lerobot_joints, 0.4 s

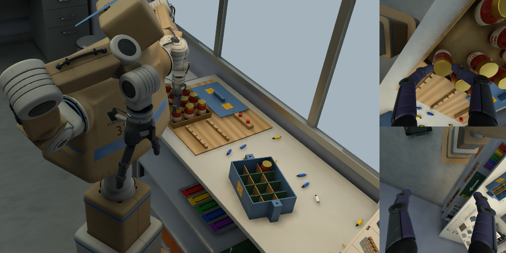R joints 153 31 -104 118 -84 56 83, 265 -221 510, 0 0 -100, 0 100 0, 126, tips 0 -74 146, 0 74 147. L joints 75 136 -141 103 -28 -1 -20, -119 577 92, 0 0 -100, -32 95 0, 34, tips 0 25 145, 0 -25 146. Torso joints 650. Base. Camera 741 -852 1222, -39 71 -59, 85 53 7
{"right_j1.pos": 152.6, "right_j2.pos": 31.0, "right_j3.pos": -104.3, "right_j4.pos": 117.6, "right_j5.pos": -83.7, "right_j6.pos": 55.8, "right_j7.pos": 82.8, "right_grip.pos": 100, "right_thumb_x.pos": 0.0, "right_thumb_y.pos": -74.4, "right_thumb_z.pos": 146.1, "right_index_x.pos": 0.0, "right_index_y.pos": 73.6, "right_index_z.pos": 146.7, "left_j1.pos": 75.2, "left_j2.pos": 136.5, "left_j3.pos": -140.6, "left_j4.pos": 102.9, "left_j5.pos": -28.0, "left_j6.pos": -0.6, "left_j7.pos": -20.4, "left_grip.pos": 27, "left_thumb_x.pos": 0.0, "left_thumb_y.pos": 25.1, "left_thumb_z.pos": 145.3, "left_index_x.pos": 0.0, "left_index_y.pos": -25.1, "left_index_z.pos": 146.2, "t1.pos": 649.9, "forward.pos": 0.0, "left.pos": 0.0, "turn_left.pos": 0.0}

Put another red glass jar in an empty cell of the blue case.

{"right_j1.pos": 152.5, "right_j2.pos": 31.1, "right_j3.pos": -104.3, "right_j4.pos": 117.7, "right_j5.pos": -83.7, "right_j6.pos": 55.7, "right_j7.pos": 82.9, "right_grip.pos": 100, "right_thumb_x.pos": 0.0, "right_thumb_y.pos": -74.4, "right_thumb_z.pos": 146.1, "right_index_x.pos": 0.0, "right_index_y.pos": 73.6, "right_index_z.pos": 146.8, "left_j1.pos": 51.7, "left_j2.pos": 139.1, "left_j3.pos": -123.4, "left_j4.pos": 117.5, "left_j5.pos": -25.2, "left_j6.pos": 3.3, "left_j7.pos": -10.1, "left_grip.pos": 15, "left_thumb_x.pos": 0.0, "left_thumb_y.pos": 9.6, "left_thumb_z.pos": 140.3, "left_index_x.pos": 0.0, "left_index_y.pos": -1.1, "left_index_z.pos": 138.1, "t1.pos": 650.5, "forward.pos": 0.1, "left.pos": 0.0, "turn_left.pos": 0.0}
